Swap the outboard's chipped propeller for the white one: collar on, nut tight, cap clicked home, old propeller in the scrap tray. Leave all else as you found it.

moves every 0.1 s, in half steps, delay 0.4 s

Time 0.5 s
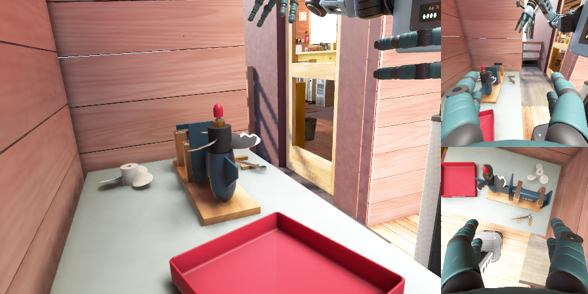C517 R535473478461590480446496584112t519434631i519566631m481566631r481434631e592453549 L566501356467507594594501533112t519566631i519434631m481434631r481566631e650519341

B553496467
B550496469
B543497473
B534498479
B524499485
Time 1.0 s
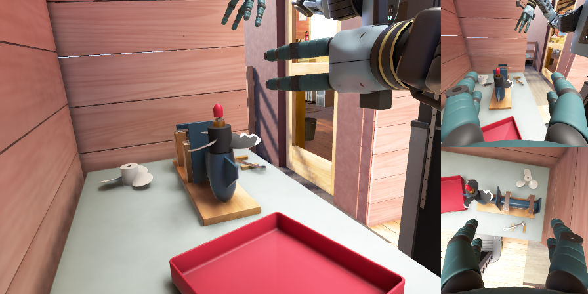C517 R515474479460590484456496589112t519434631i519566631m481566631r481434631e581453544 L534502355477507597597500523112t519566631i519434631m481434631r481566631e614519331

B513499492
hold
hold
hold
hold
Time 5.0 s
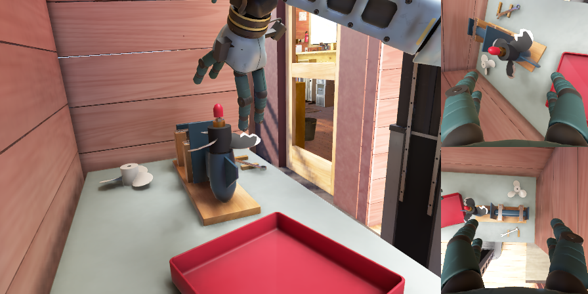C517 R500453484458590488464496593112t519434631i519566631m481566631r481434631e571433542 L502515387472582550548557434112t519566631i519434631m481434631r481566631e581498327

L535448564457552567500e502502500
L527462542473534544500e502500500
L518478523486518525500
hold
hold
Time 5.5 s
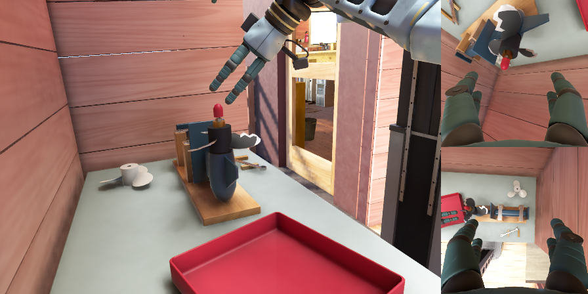C517 R500453484458590488464496593112t519434631i519566631m481566631r481434631e571433542 L506508405435569532468514406112t519566631i519434631m481434631r481566631e581498328

hold
hold
hold
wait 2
L504498498
hold
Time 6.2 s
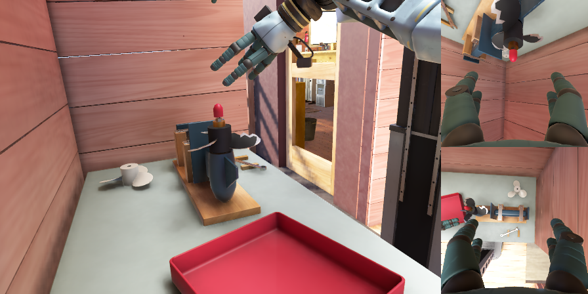C517 R500453484458590488464496593112t519434631i519566631m481566631r481434631e571433542 L508504409429562534457500410112t519566631i519434631m481434631r481566631e581499328

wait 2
R502500496
R499506486494502498500
R492518469481508493500e492492499
R486536445465514486500e490490499
R480554421448524478500e482488497
R477570399429536467500e474490496
R474582384417552456500e468488496
R473592378404570443500e466486494
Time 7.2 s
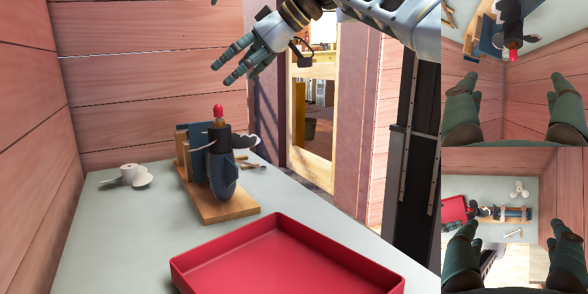C517 R499455481460590484467502594112t519434631i519566631m481566631r481434631e570433541 L508504409429562534457500410112t519566631i519434631m481434631r481566631e581499328

R472598384397586431500e461490493
R469604402394602419500e461494493
R463612430395616409500e459500493
R459624465401628405500e459506493
R462634503409634404500e461508493
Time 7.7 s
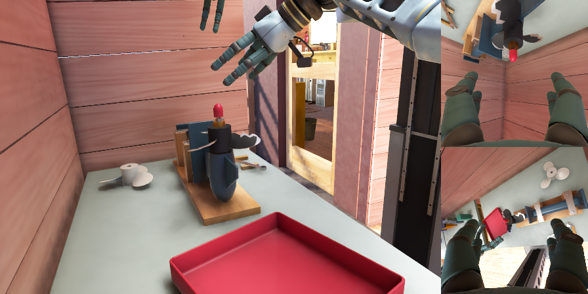C517 R493470459473581449504554584112t519434631i519566631m481566631r481434631e564431541 L508504409429562534457500410112t519566631i519434631m481434631r481566631e581499328

R471644540419636410500e465514492
R483648573432634419500e471518494
R499644596445626430500e476514496
R516632605456612443500e478512496
R527612602469594456500
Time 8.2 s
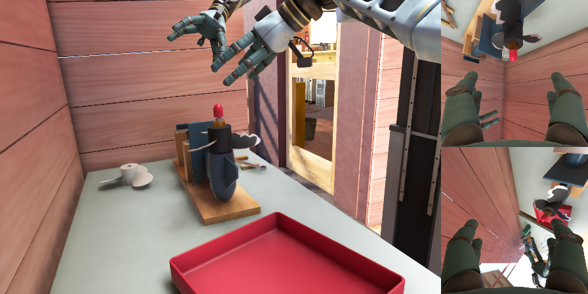C517 R485493448461554426582557498112t519434631i519566631m481566631r481434631e555431539 L508504409429562534457500410112t519566631i519434631m481434631r481566631e581499328

R530584588480574467500 L504500498
R525556564488552479500
R517530537
hold
hold
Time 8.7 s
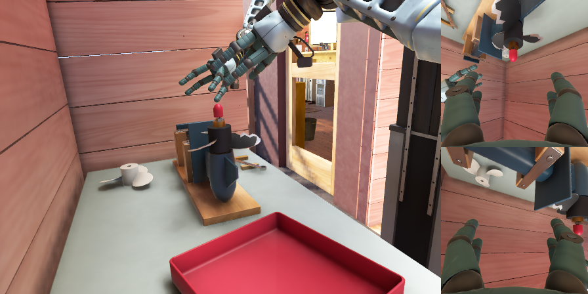C517 R484520466433554450563507423112t519434631i519566631m481566631r481434631e550434538 L508504409429562534457500410112t519566631i519434631m481434631r481566631e581499328

R504500500500502500500
R504500500
hold
Rt500509500i500491500m500491500r500509500 L500500500500500498500t500490500i500510500m500510500r500490500
Rt500512500i500488500m500488500r500512500 L496502502495500490500t500488500i500512500m500512500r500488500
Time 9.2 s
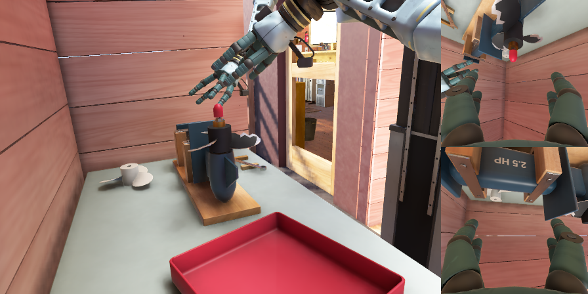C517 R486525473429557460549500413112t519434631i519566631m481566631r481434631e550435538 L508504409429562534457500410112t519566631i519434631m481434631r481566631e581499328

Rt500511500i500489500m500489500r500511500 L488506507491502481500t500489500i500511500m500511500r500489500
Rt500511499i500490499m500489499r500511499 L477510512483502465500t500489500i500511500m500511500r500489500
Rt500511500i500489500m500489500r500511500 L467516518476502452500t500489500i500511500m500511500r500489500
Rt500511500i500489500m500489500r500511500 L460518523472502440500t500489500i500511500m500511500r500489500
Rt500512500i500488500m500488500r500512500 L456520527467502434500t500489500i500511500m500511500r500489500
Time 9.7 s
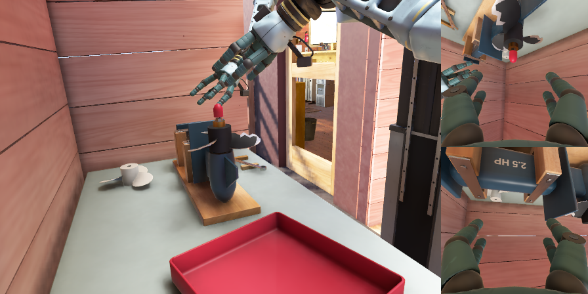C517 R487525473429557460549500413097t519444631i519557632m481557632r481443632e550436538 L508505409431564533457500410097t519556631i519443631m481443631r481557631e581499328

Rt500512500i500489500m500489500r500511500 L456520527467504430500t500489500i500511500m500511500r500489500
Rt500512500i500489500m500489500r500511500 L458520527467504432500t500489500i500511500m500511500r500489500
Rt500505500i500488500m500489500r500512500 L462522527469504436500t500488500i500511500m500511500r500489500
Rt500505500i500495500m500495500r500505500 L468524522474502446500t500493500i500512500m500512500r500488500e434416591
Ri500495500m500495500r500505500 L477528516481500461500t500494500i500505500m500505500r500495500e453430566
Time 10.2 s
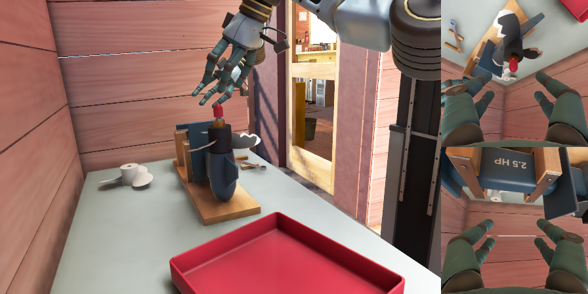C517 R486526473429557460549500413064t519461631i519541631m481541631r481459631e550436538 L500509413459589520456500410065t519539631i519458632m481458631r481542631e563493341

Rt500507499i500492498m500492498r500508498 L486528507488500477500i500506499m500506499r500494499e471450538
Rt500501500i500497500m500497500r500503500 L494524500t500494498i500508498m500508498r500492498e485472517
Ri500499500m500499500 L500516496498500496500t500498500i500503500m500503500r500497500e492484507
L502508496t500494498i500508498m500508498r500492498
Rr500499500 L502504496500498500500t500501501i500499501m500499501r500501501
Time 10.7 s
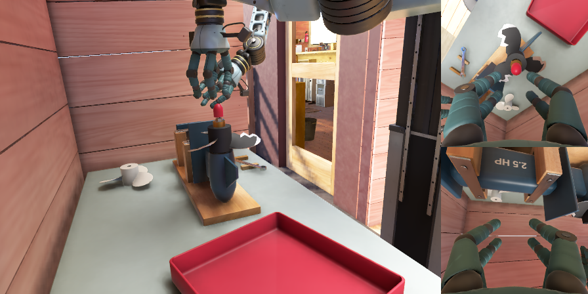C517 R486526473429557460549500413043t519471631i519530631m481530631r481470631e550436538 L494515418497600502454500411038t519526632i519472632m481472632r481528632e547478361

hold
Lt500503501i500497501m500497501r500503501
hold
hold
hold
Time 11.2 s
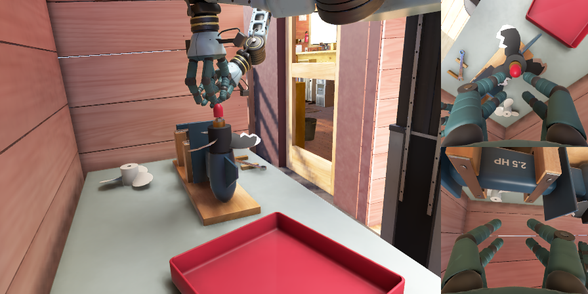C517 R487525473429557460549500413039t519472631i519528631m481528631r481472631e550436538 L493518418500600500454500411026t519521630i519479630m481479630r481521630e545474363

R504498498
R506496498
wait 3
R502498498 L504502500t500498500i500502500m500502500r500498500
L504504500t500496499i500506499m500506499r500494499e496494498
L502510500t500499500i500501500m500501500r500499500e496492496
L502514498m500501500r500499500e496490494
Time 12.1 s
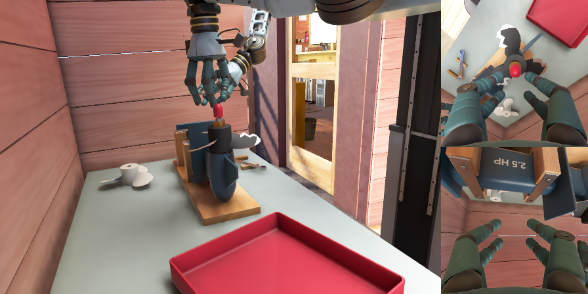C517 R487525473429557460549500413040t519472631i519528631m481528631r481472631e550435538 L493518418500600500454500411032t519524631i519476631m481476631r481524631e545474363

L502520498t500501500i500499500m500499500r500501500
L502522498
L502524498
L502522498
L502516498
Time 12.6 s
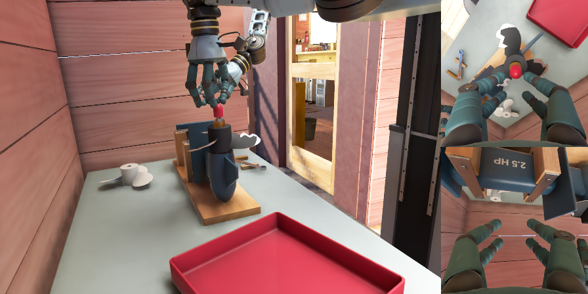C517 R487525473429557460549500413040t519472631i519528631m481528631r481472631e550435538 L493520418500600500454500411028t519522631i519478631m481479631r481521631e545474362

L504510498
L504506498
hold
hold
Lt500496500i500505500m500505500r500495500
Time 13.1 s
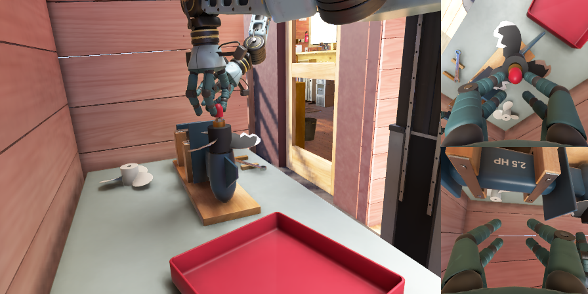C517 R487525473429557460549500413040t519472631i519528631m481528631r481472631e550435538 L493524418500600500454500411028t519522631i519478631m481478631r481522631e545474362

hold
Lt500496500
Lt500496500i500505500m500505500r500495500
Lt500501500i500505500m500505500r500495500
Lt500501500i500499500
Li500499500m500505500r500495500
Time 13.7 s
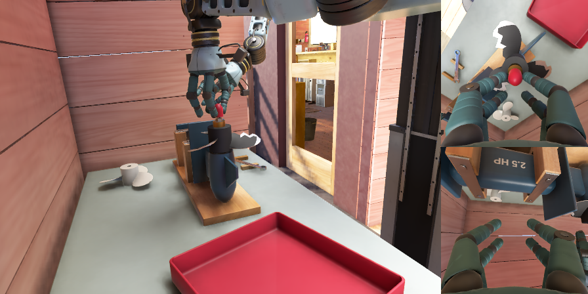C517 R487525473429557460549500413040t519472631i519528631m481528631r481472631e550435538 L493525418500600500454500411022t519519631i519481631m481481631r481519631e546475362

Lm500505500r500495500
Lr500495500
Lm500505500r500495500
Lm500505500r500495500
Lm500505500r500496500
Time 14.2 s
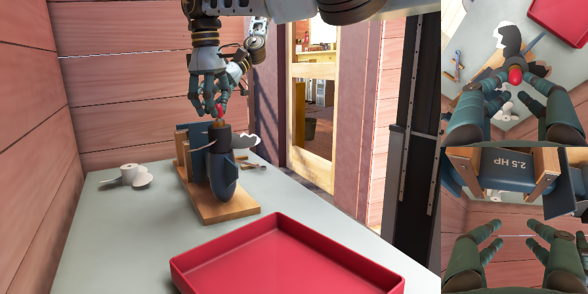C517 R487525473429557460549500413040t519472631i519528631m481528631r481472631e550435538 L493525418500600500454500411021t519520631i519483631m481487631r481513631e546475362

Lt500489496i500517493m500514492r500485492
Lt500478490i500533482m500528480r500471480
Lt500471485i500541472m500537469r500463469
L502498500
Li500539473m500535471
Lt500474486
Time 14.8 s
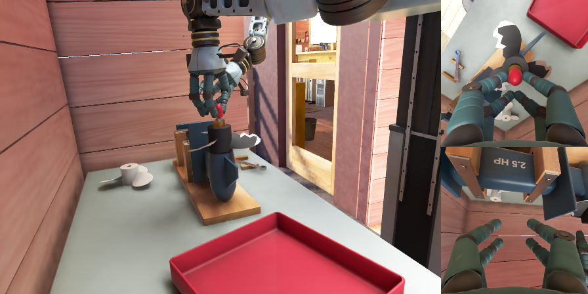C517 R487525473429557460549500413040t519472631i519528631m481528631r481472631e550435538 L493525418500600500454500411018t519518631i519484631m481494631r481506631e546475362

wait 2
L500494500
L500490500
L500488500
L502486500
L502484500
L502486500
hold
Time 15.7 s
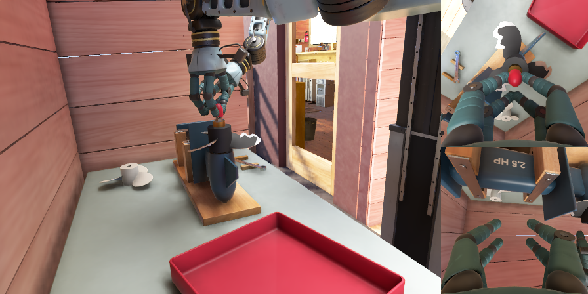C517 R487525473429557460549500413040t519472631i519528631m481528631r481472631e550435538 L493525417500600500454500411014t519516630i519486630m481495630r481504630e546475362

Lt499477489i500536477m500533475r500467475
Lt499475487i500539473m500535471r500465471
hold
hold
Lt500479490i500533479m500530478r500470477
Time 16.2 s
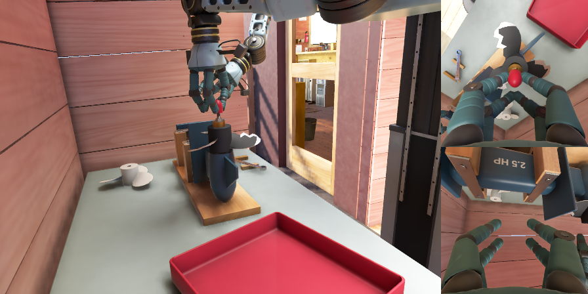C517 R487525473429557460549500413040t519472631i519528631m481528631r481472631e550435538 L493523418500600500454500411014t519516630i519486630m481495630r481504630e545474362

L502498500t501485494i500526486m500523485r500477485
L502494500t500491497i500517493m500515492r500485492
L502490500t500493498i500514494m500511494r500489494
L502480498t500495499i500510496m500507496r500492496
L504472498t500495499i500509497m500507497r500493497
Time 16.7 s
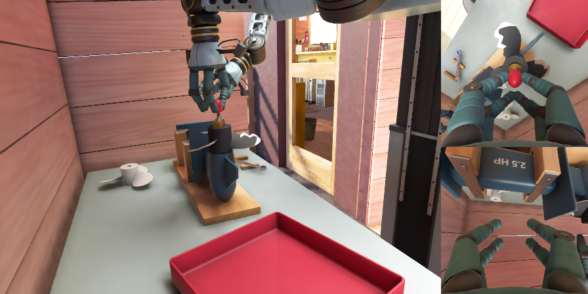C517 R487525473429557460549500413040t519472631i519528631m481528631r481472631e550435538 L493523418500600500454500411014t518516630i519486630m481495630r481504630e545474362

L504466498m500507497
L504466498i500508497m500507497
L504470498r500494497
L502478500
Lt500495498m500506497
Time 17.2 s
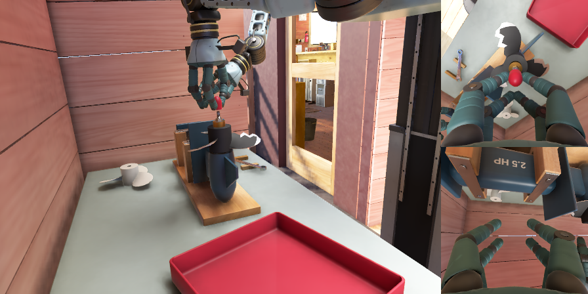C517 R487525473429557460549500413040t519472631i519528631m481528631r481472631e550435538 L493520418500600500454500411017t519518631i519485631m481494630r481505630e545473362

hold
L504496498
hold
hold
hold
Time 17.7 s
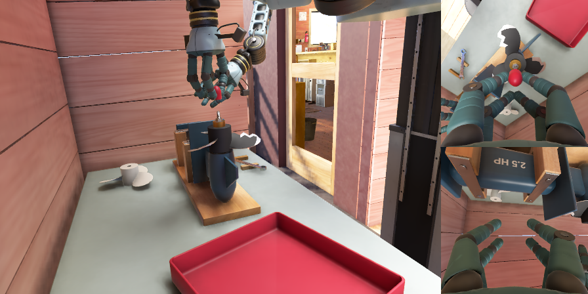C517 R487525473429557460549500413040t519472631i519528631m481528631r481472631e550435538 L493515418500600500454500411017t518518631i519485631m481494630r481506630e544471362

L516500493
L531500486500502500500
L558504474500506500500e513524451
L582508464500508500500e517520425
L603518456500510498500i500509497m500508497r500492497e519512406
L615530452498512498500t500493498i500511496m500509496r500491496e527514406
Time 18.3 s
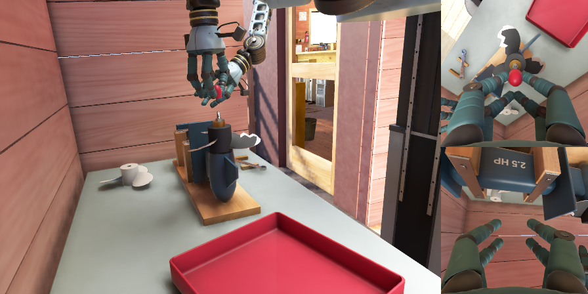C517 R487525473429557460549500413040t519472631i519528631m481528631r481472631e550435538 L493515418500600500454500411017t518518630i519485631m481494630r481506630e544472361

L619544451498512496500t500492498i500513495m500511495r500489495
L617556453498512496500t500491497i500514494m500512494r500488494
L609570458500512494500t500490497i500516493m500514493r500486493
L600584463500514496500i500517493
L590596467500514496500m500514493
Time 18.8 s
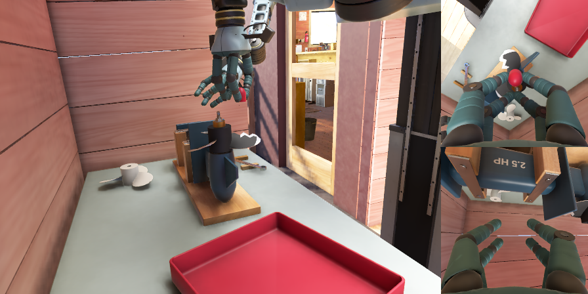C517 R487525473429557460549500413040t519472631i519528631m481528631r481472631e550435538 L508517411499600500450500413017t518518630i519485631m481494630r481506630e548476347

L580606472498512496500t500492497i500514494m500512494r500488494
L571612477498512496500t500493498i500512495m500510495r500490495
L561618482500512498500t500492497i500514495m500512494r500488494
L551624486500510498500t500490497i500515494m500514493r500487493e548542495
L543626489500510498500i500516494r500486493
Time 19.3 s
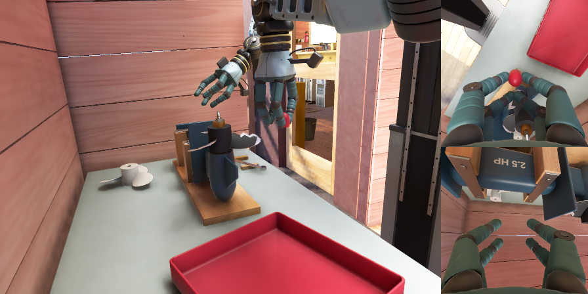C517 R487525473429557460549500413040t519472631i519528631m481528631r481472631e550435538 L529532403501600499442500418016t518517630i519485631m481494630r481505630e558483333

L533624492500510498500i500516493
L528620494500508500500
L520606497500506500500
L514588497
L508564497
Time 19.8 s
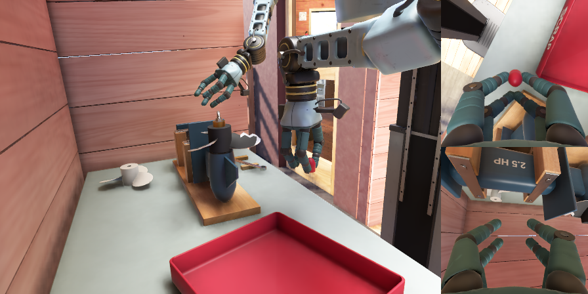C517 R487525473429557460549500413040t519472631i519528631m481528631r481472631e550435538 L540556399503600498436500423016t518517630i519485631m481494630r481505630e568491330

L504542498
L502522498
L502510500t500492497i500514494m500512494r500488494
Lt500495499i500509497m500507497r500493497
Lt500496499i500507498m500506498r500495498
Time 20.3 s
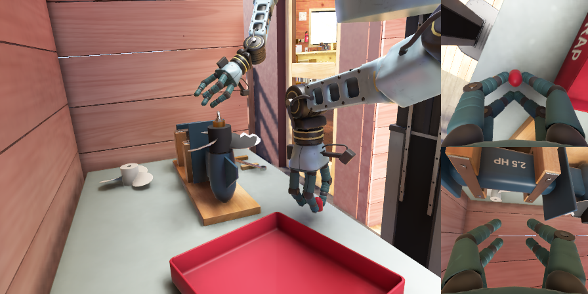C517 R487525473429557460549500413040t519472631i519528631m481528631r481472631e550435538 L544577399504600498433501426016t518517631i519485631m481494630r481505630e572497334

hold
Lr500494497
hold
L502500498
L502502498
